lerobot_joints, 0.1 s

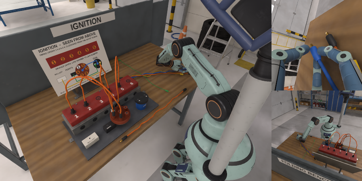R joints 34 64 70 -63 79 -40, 308 -511 878, -68 -64 -36, 26 25 -93, 21, tips 0 -25 147, 11 4 146, -15 10 149. Torso joints 275. Base. Camera 31 580 1621, 43 -58 -69, -80 -60 1
{"j1.pos": 34.0, "j2.pos": 64.0, "j3.pos": 69.9, "j4.pos": -63.5, "j5.pos": 78.9, "j6.pos": -40.3, "grip.pos": 15, "thumb_x.pos": 0.0, "thumb_y.pos": -24.9, "thumb_z.pos": 146.6, "index_x.pos": 11.1, "index_y.pos": 3.5, "index_z.pos": 146.4, "middle_x.pos": -15.5, "middle_y.pos": 10.2, "middle_z.pos": 148.8, "t1.pos": 275.3, "forward.pos": 0.0, "left.pos": 0.0, "turn_left.pos": 0.0}

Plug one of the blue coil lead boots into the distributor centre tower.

{"j1.pos": 34.0, "j2.pos": 63.9, "j3.pos": 69.9, "j4.pos": -63.5, "j5.pos": 78.9, "j6.pos": -40.3, "grip.pos": 4, "thumb_x.pos": 0.0, "thumb_y.pos": -23.4, "thumb_z.pos": 147.2, "index_x.pos": 5.4, "index_y.pos": 5.3, "index_z.pos": 145.2, "middle_x.pos": -10.7, "middle_y.pos": 7.1, "middle_z.pos": 147.3, "t1.pos": 275.3, "forward.pos": 0.1, "left.pos": 0.0, "turn_left.pos": 0.0}
